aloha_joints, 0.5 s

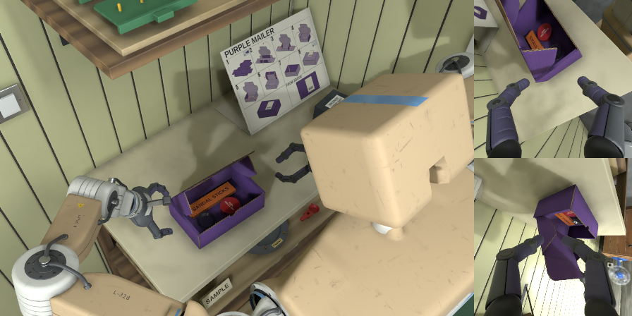R joints 95 58 -122 135 -13 -38 -8, 411 -167 162, 61 49 -62, -73 65 -21, 29, tips 0 -23 146, 0 22 147. L joints 97 39 -107 89 -44 19 113, 478 154 151, 13 -56 -82, -79 43 -43, 80, tips 0 49 146, 0 -47 147. Torso joints 555. Base. Camera -140 397 1053, 54 -41 -74, -60 -80 0
[1.687, 0.675, -1.867, 1.552, -0.762, 0.336, 1.969, 0.63, 0.000, 0.049, 0.146, 0.000, -0.047, 0.147, 1.665, 1.006, -2.128, 2.354, -0.227, -0.659, -0.145, 0.23, 0.000, -0.023, 0.146, 0.000, 0.022, 0.147, 0.555, 0.000, 0.000, 0.000]

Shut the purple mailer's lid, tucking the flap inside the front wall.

[1.537, 0.617, -1.706, 1.205, -0.819, 0.638, 2.353, 0.64, 0.000, 0.049, 0.146, 0.000, -0.048, 0.147, 1.580, 1.092, -2.122, 2.410, -0.033, -0.620, -0.801, 0.23, 0.000, -0.024, 0.146, 0.000, 0.022, 0.147, 0.554, 0.000, 0.000, 0.000]
